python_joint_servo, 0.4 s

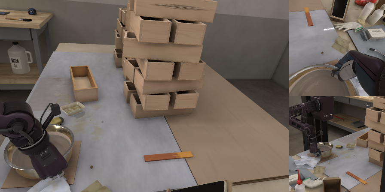R joints 107 79 -122 101 85 -57 82, 456 -365 53, -4 55 -83, 57 -67 -47, 0, tips 12 31 104, 17 41 105, 4 45 106, -11 42 103, -23 39 92. Torso joints 556. Camera 563 -776 512, 23 84 -50, 97 -21 10
arm.servo_j([1.871, 1.386, -2.137, 1.757, 1.482, -0.986, 1.435])
arm.gripper.move(0.000)
arm.move_thumb(0.012, 0.031, 0.104)
arm.move_index(0.017, 0.041, 0.105)
arm.move_middle(0.004, 0.045, 0.106)
arm.move_ring(-0.011, 0.042, 0.103)
arm.move_little(-0.023, 0.039, 0.092)
torso.move(0.556)

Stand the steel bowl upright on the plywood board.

arm.servo_j([1.860, 1.384, -2.139, 1.756, 1.479, -0.974, 1.439])
arm.move_thumb(0.012, 0.030, 0.104)
arm.move_index(0.017, 0.042, 0.105)
arm.move_middle(0.003, 0.046, 0.106)
arm.move_ring(-0.010, 0.044, 0.102)
arm.move_little(-0.023, 0.040, 0.092)
